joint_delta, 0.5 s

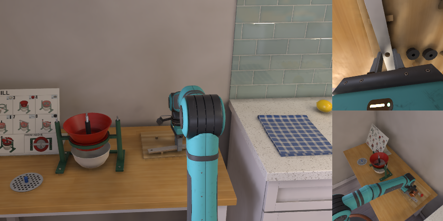R joints 8 7 108 0 65 82, 688 -88 28, 0 0 -100, 100 1 0, 28. Camera -683 284 902, 88 -20 -44, -23 -97 0

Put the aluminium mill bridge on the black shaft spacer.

R491492457500553513473
